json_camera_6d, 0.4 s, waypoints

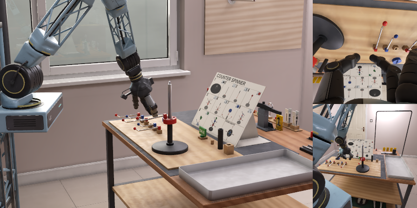R -20 37 2246, 37 84 40, -40 -24 88, 26, tips 0 -26 176, 30 122 159, 0 24 178, -30 125 157. Base. Camera 702, -1 -97 -24
{"arm": {"position": [-0.020, 0.037, 2.246], "rotation": [-0.835, 0.492, -0.247, -0.403, -0.242, 0.883], "gripper": 0.026, "thumb": [0.000, -0.026, 0.176], "index": [0.030, 0.122, 0.159], "middle": [0.000, 0.024, 0.178], "ring": [-0.030, 0.125, 0.157]}, "base": [0.000, 0.000, 0.000]}

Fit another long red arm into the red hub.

{"arm": {"position": [-0.032, 0.057, 2.312], "rotation": [-0.828, 0.504, -0.245, -0.394, -0.211, 0.895], "gripper": 0.026, "thumb": [0.000, -0.026, 0.176], "index": [0.030, 0.126, 0.156], "middle": [0.000, 0.024, 0.178], "ring": [-0.030, 0.124, 0.158]}, "base": [0.000, 0.000, 0.000]}
